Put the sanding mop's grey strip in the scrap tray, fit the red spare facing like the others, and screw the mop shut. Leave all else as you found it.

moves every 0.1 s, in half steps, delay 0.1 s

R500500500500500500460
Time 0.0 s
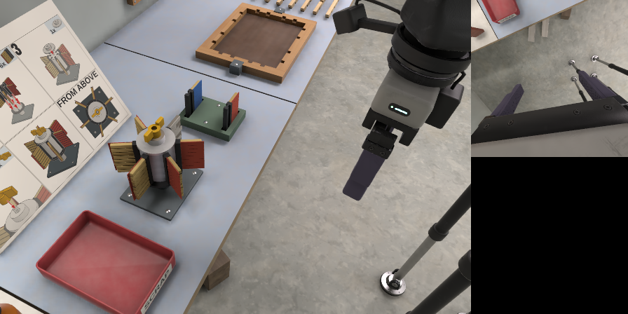C548 R542583324492600498551506586110e543547413

R489504506500504500460
R473508517499510498460
R448516535499520498500
R427524550499528498500
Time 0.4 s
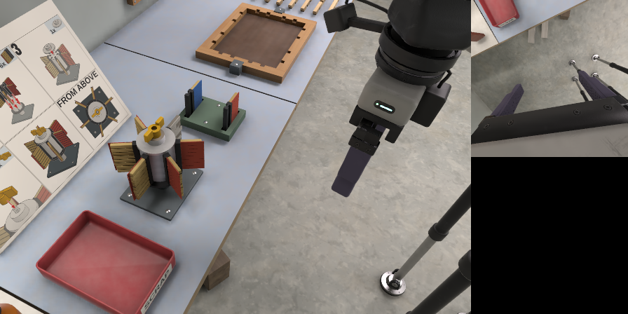C548 R538584326493600498555506584103e543548415

R410530561497534497472e508528548
R403532565499536496500e509530545
R400532567499536496500e508526538
R401532566500538497500e507522530
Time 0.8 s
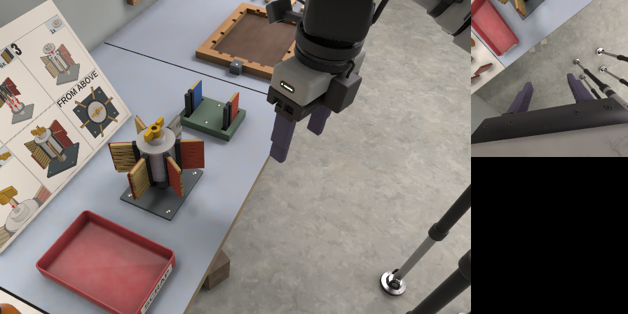C548 R520590338495600498573505568068e545553424

R401530566499538498500
R401532566500538500500
R401532566502536499500
R401534566500536497500
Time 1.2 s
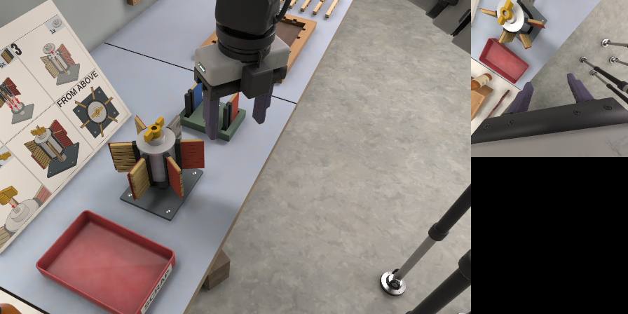C548 R500596352496600499588504547068e546557429

R402534563500538497500
R402536563500538500500
R403538562500538500500e484528484
R405542563502536499500
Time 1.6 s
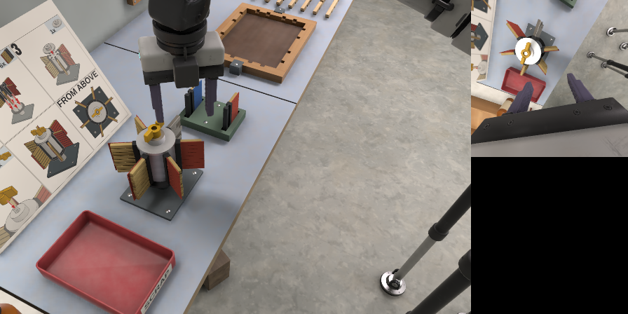C548 R481603365499600499597501522068e545560428

R418540555502532499500
R436532542502526499500
R462520523500516500500
R482508507
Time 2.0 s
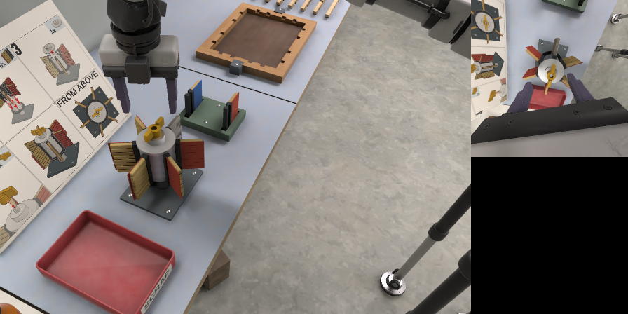C548 R466611375501600500600499501068e541565424

hold
hold
hold
R500500500
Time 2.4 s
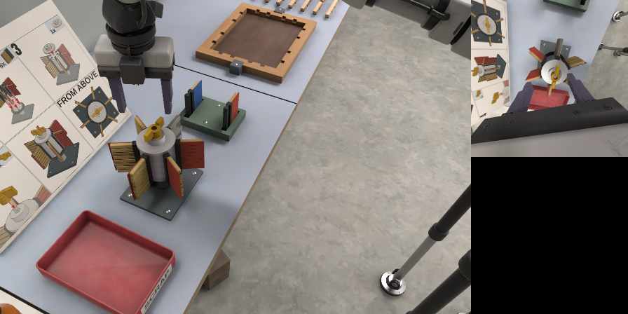C548 R464611376500600500600500500068e541566422

hold
R499512498
R496532493501500502500
R496546493
R499550496
R497536505
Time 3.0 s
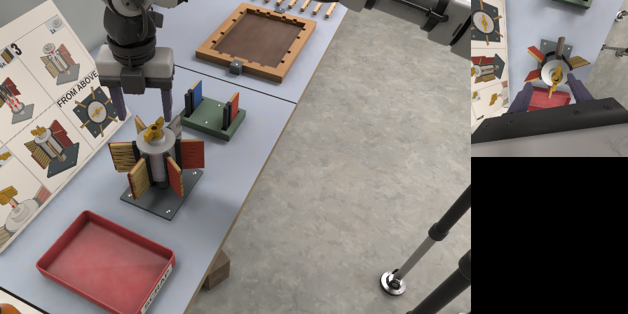C548 R464618375500600500600500500068e540569423

R496518514
R488504523
R477500529
R463498521
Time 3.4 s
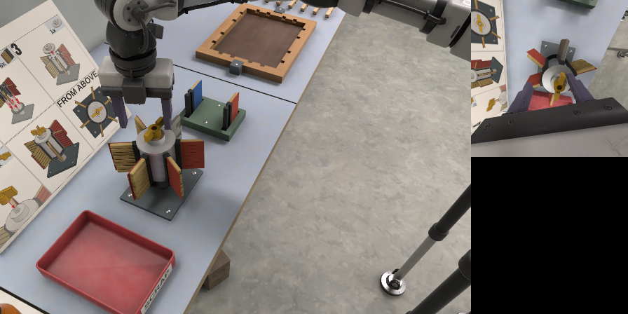C548 R463621377500600500600500500068e540571423

R448500506
R449500480
R461500459
R483498444
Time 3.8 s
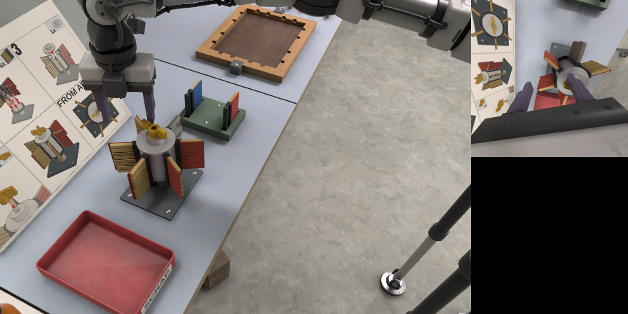C548 R454621378500600500600500500069e537571414

R506498441
R529500450
R549500468
R554500499
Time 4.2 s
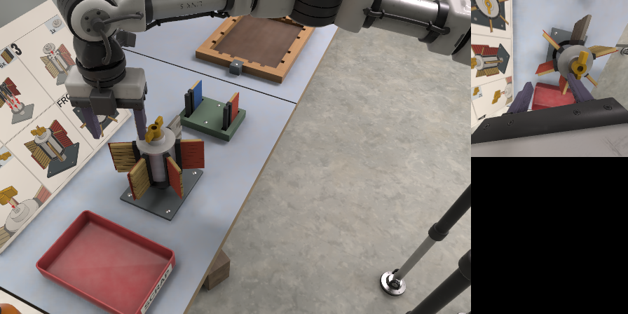C548 R454621368500600500600500501068e535571408

R550500526
R532500549
R510500556
R483500555
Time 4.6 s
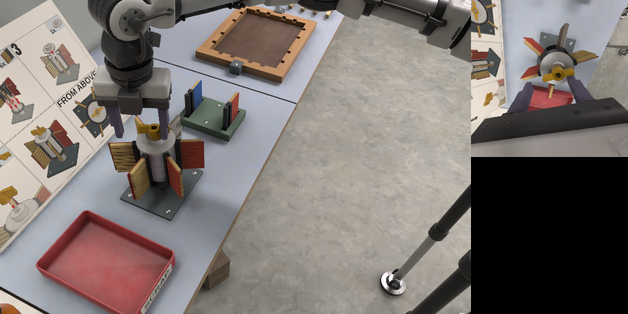C548 R463621371499600500600501500068e539570420

R461500547
R450502521
R446502488
R458500462
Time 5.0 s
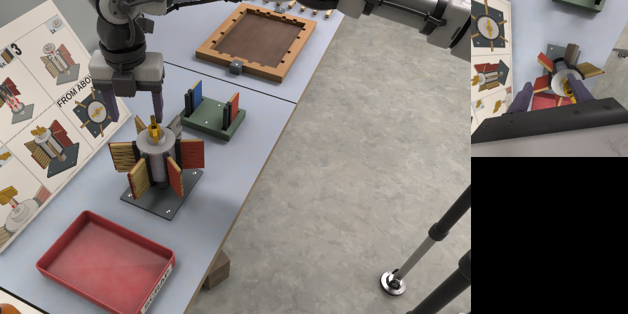C548 R457621380500600500600500500069e539571419

R475500448
R500500443
R522500442
R542500463
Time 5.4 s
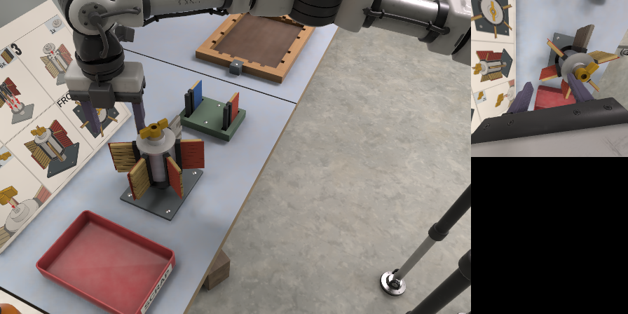C548 R452621371500600500600500500068e535571407

R556500493
R552500522
R537500542
R513500554
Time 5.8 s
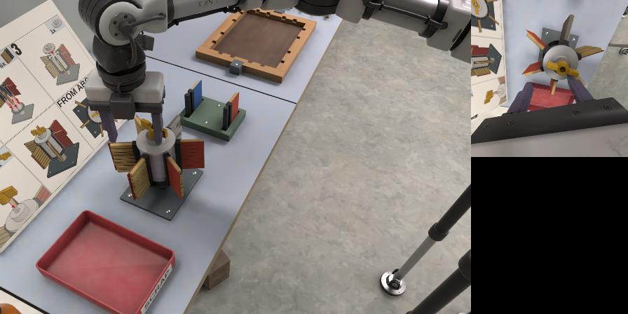C548 R461621368499600500600501500068e538570417

R493500560
R468500550
R449500529
R445500496
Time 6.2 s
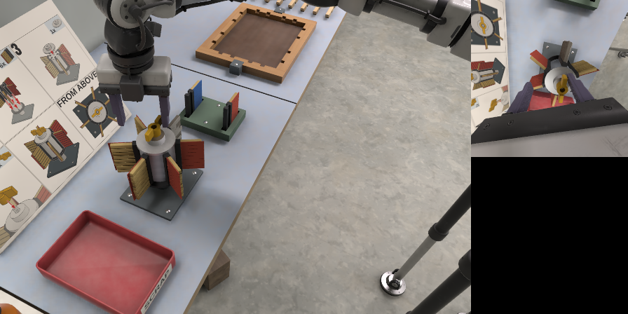C548 R461621379499600500600501500068e540570422

R453500469
R474500449
R493500441
R517500445
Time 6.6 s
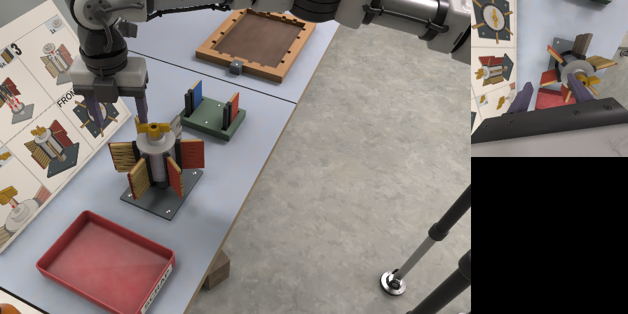C548 R452621375500600500600500500068e535571409

R540500454
R553500482
R554500515
R540500539e519508564
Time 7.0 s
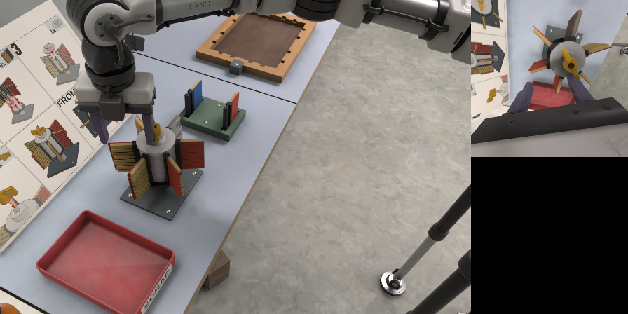C548 R459621367499600501600501500068e537570416

R522500555e516508551
R496500558
R473500556
R469500538
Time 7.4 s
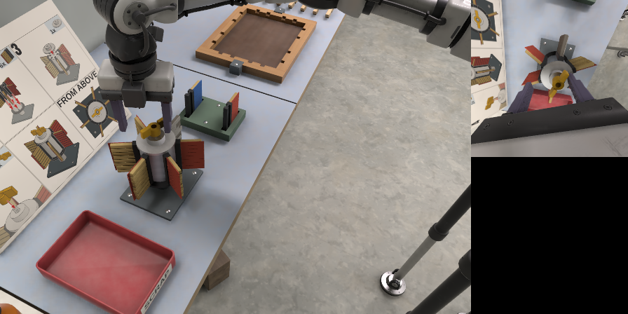C548 R463621375499600500600501500068e540571423

hold
R495500504
hold
hold
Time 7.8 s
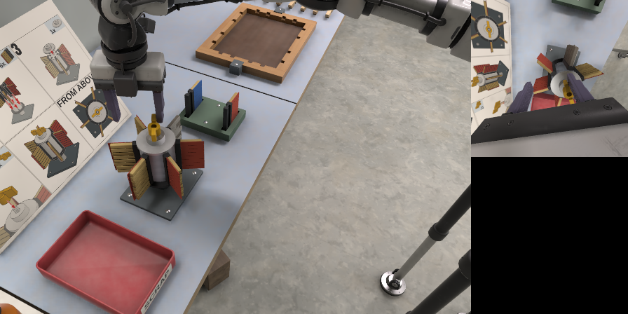C548 R459621381500600500600500500068e540571422

R475500489
R454500479
R454500460
R474500449
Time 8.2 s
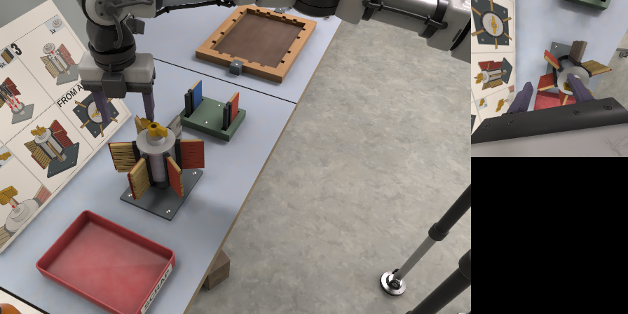C548 R454621378500600500600500500069e537571415

R500498443
R521498444
R542500463
R555500485
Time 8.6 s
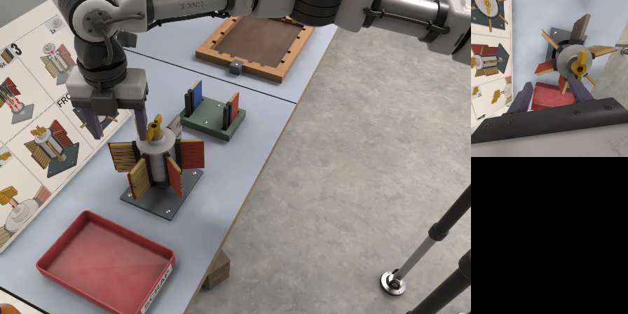C548 R454621367500600500600500501068e535571407

R550500510
R536500522
R529502523
R530502514
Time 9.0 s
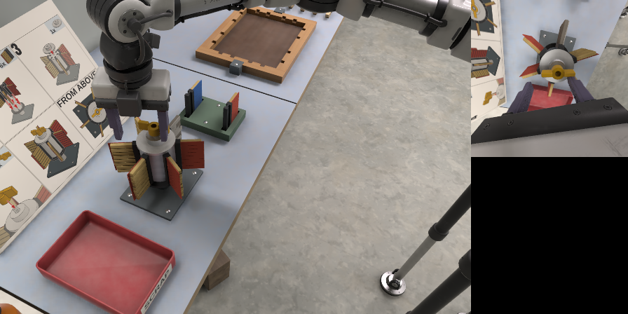C548 R463621369499600500600501500068e538570418

R524500516
R514500520
R504500517
hold
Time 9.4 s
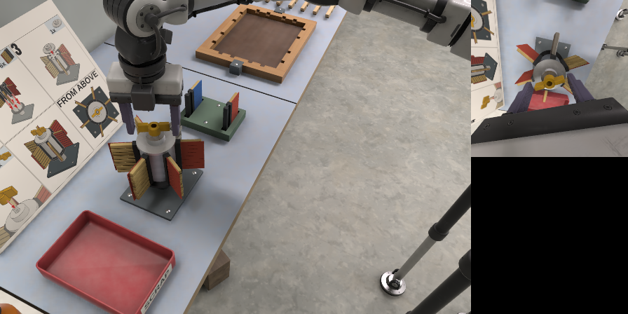C548 R467621373499600500600501500068e541570425

hold
R500500500500500500480
hold
R500500500
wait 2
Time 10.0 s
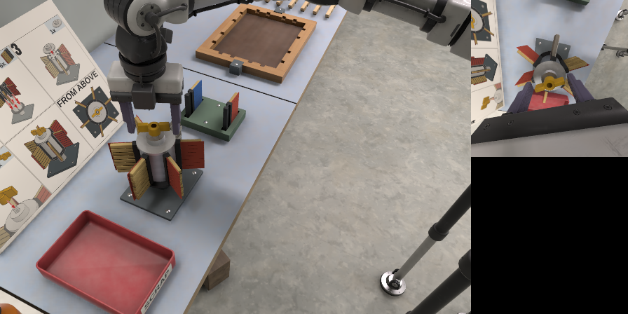C548 R467621373499600500600501500067e541570425

hold
R500500500500494500500
R500498500500464500500
R500498500499430498490
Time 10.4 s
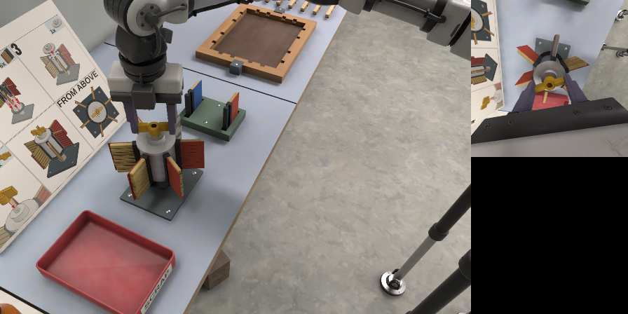C548 R467621373499600500600501501055e541570425

R500498500499410498500
R500498500500406500500
R500498500502406499500
R500496500502406499500
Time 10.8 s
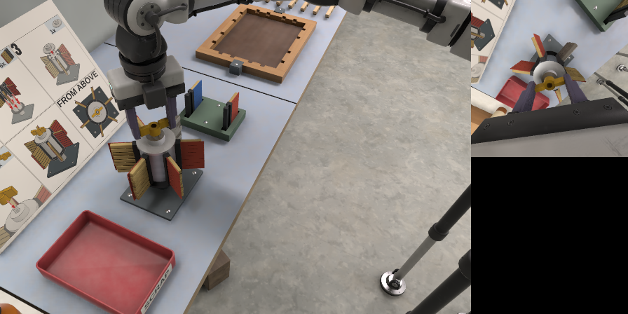C548 R467621373499600500584501554055e541571425

R500496500502406499500
R500496500502406499500
R500496500502406499500
R500498500500412500500
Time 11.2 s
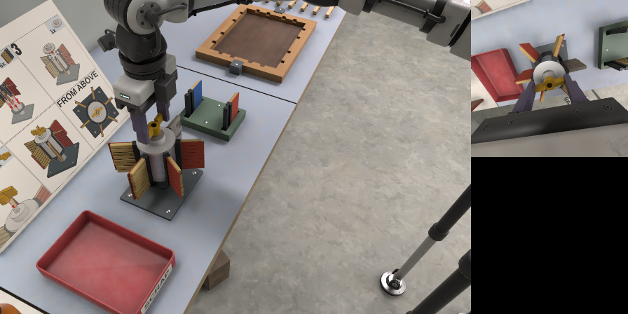C548 R467621373500600500534500594055e541571425

R500500500500442500500
R500500500500476500500
hold
hold
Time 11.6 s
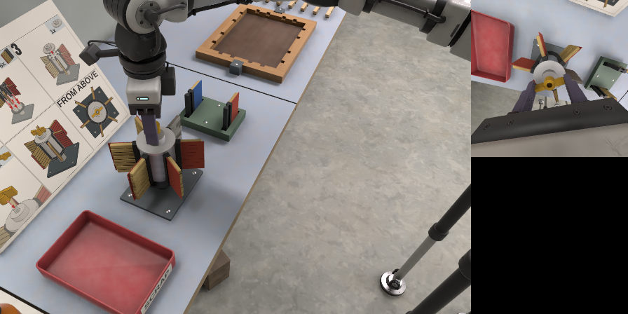C548 R467620373500600500492500600055e541571425

R507486502
R518472509500502500500e506494513
R545474523500508500500
R573490535499514498500
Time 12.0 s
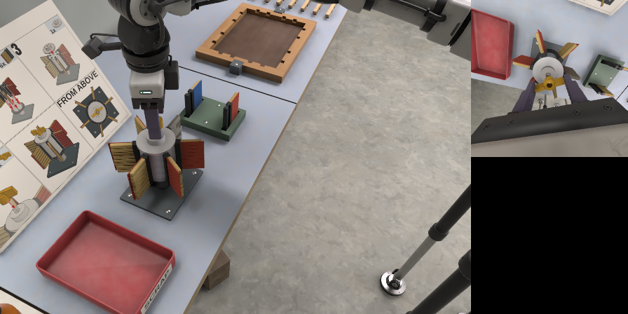C548 R471617375499600500494500600055e543570429

R595508546499518498500
R605520548499520498500
R599546545500522497500
R587572540500522497500
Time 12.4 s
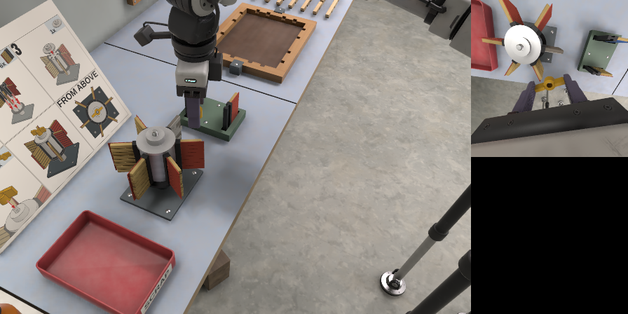C548 R488619383499600500506500600055e552571443

R571596532499522498500
R557606525499522498500
R549612522500520500500
R542612520500518500500e530558524
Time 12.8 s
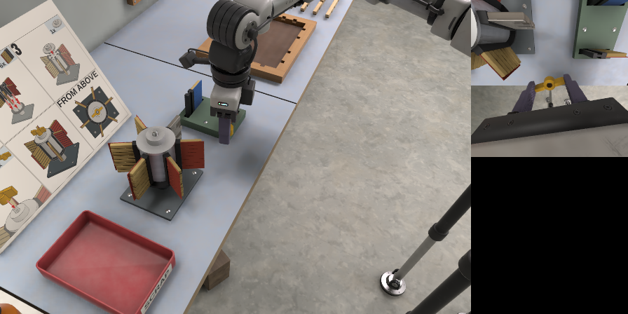C548 R503641390500600500523500597055e565582456

R534598516500514500500e528558518
R525580511500512500500e520546512
R514558507
R507548502
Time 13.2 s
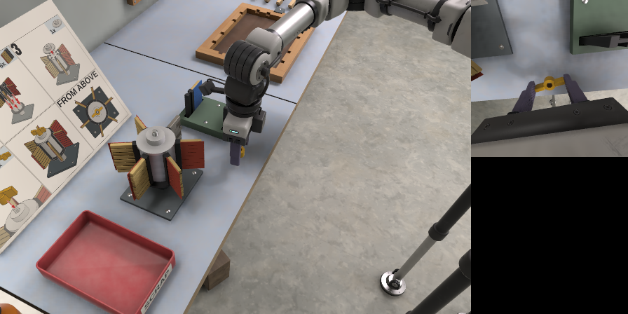C548 R508657392500600500531500595055e569590459

R500524500
hold
hold
R500502500500500500515
hold
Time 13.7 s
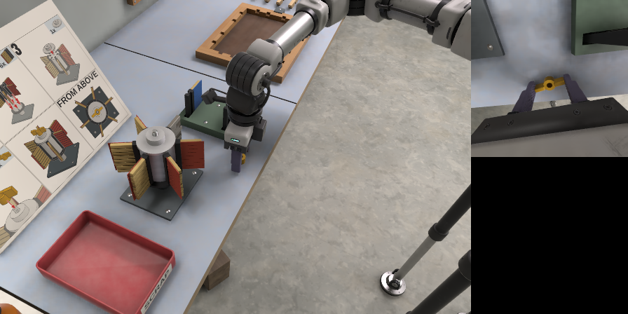C548 R508661392499600500531500595055e569593459

hold
hold
R500500500
hold
R500486500
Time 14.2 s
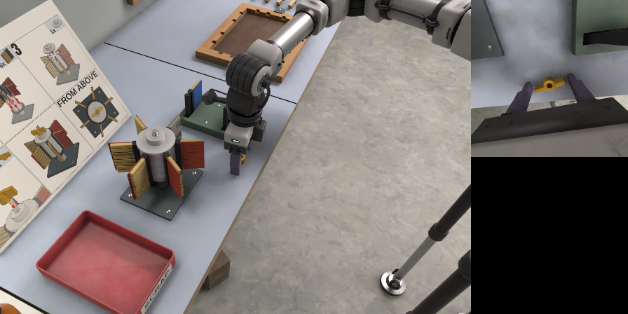C548 R508661392499600500531500595070e569593459

R498462501
R493432498499496508484
R484408493499488521500
R475394489498484533500
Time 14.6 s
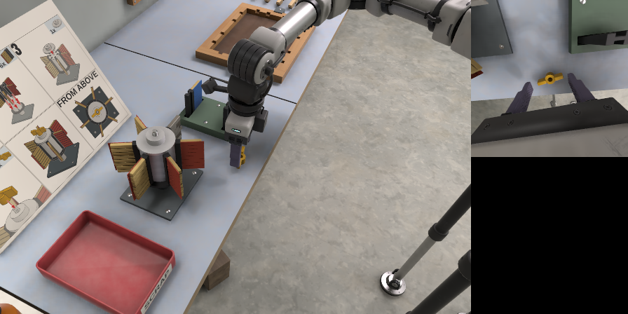C548 R507649392493600500528502596070e570587461

R470390489499480537500
R460394483500480541500
R446402475501478546500e507470502
R427422465504478546500e488484492
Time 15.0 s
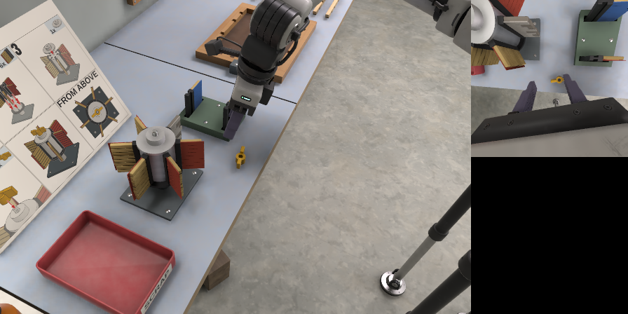C548 R501630389469595497515507599054e573579463

R409450453507480546500
R399470446506482545500
R397484445506482542500
R408482454507486536500
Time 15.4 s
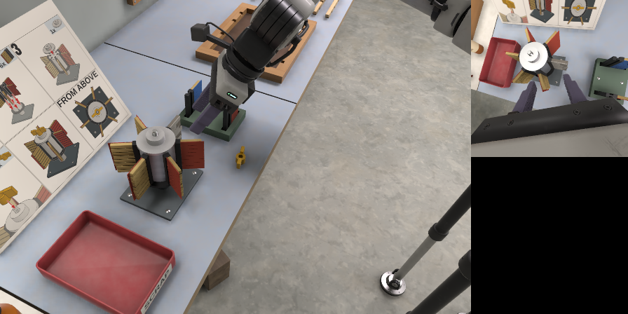C548 R480620379439579494497505600054e566578457

R427482462507490530500
R456486474505494519500
R480494488502496509500
hold
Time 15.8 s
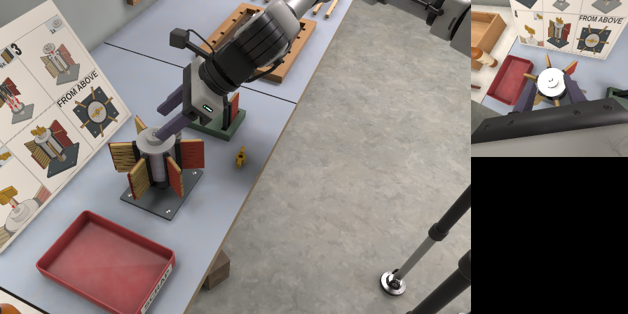C548 R470617373429570494491500600054e561579453

hold
hold
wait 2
R487514500
R474530500
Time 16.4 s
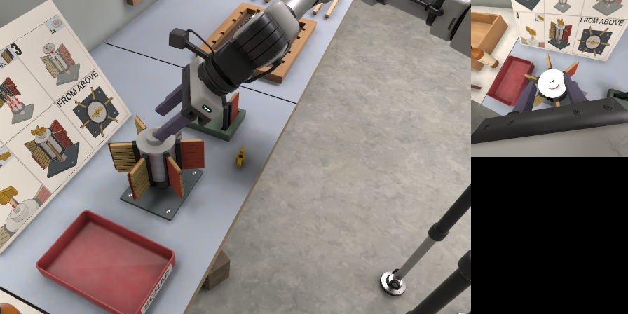C548 R470617373429570493491500600054e560579453

R477540501
R487536500501500502500
R497520500
R499508498
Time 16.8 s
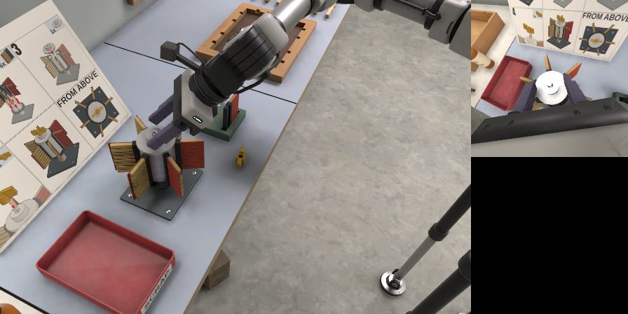C548 R466623373429570493491500600054e559583451

hold
R500500500500500500472
hold
hold
hold
